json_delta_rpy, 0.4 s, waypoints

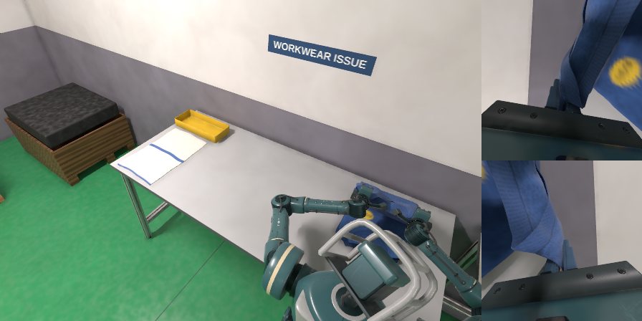R 614 -123 1000, 93 -1 -36, 36 0 93, 7. L 616 92 1002, 94 1 -34, -34 0 -94, 9. Base. Camera -408 62 1923, 61 44 -66, 58 -81 0

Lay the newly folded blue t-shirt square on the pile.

{"right": {"position": {"x": -79.4, "y": -1.6, "z": -76.2}, "rotation": {"roll": -0.2, "pitch": -0.1, "yaw": -0.3}, "grip": 0.04}, "left": {"position": {"x": -78.4, "y": -3.6, "z": -78.0}, "rotation": {"roll": 0.0, "pitch": 0.2, "yaw": 0.0}, "grip": 0.05}, "base": {"forward": -0.2, "left": 0.2, "turn_left": 0.0}}
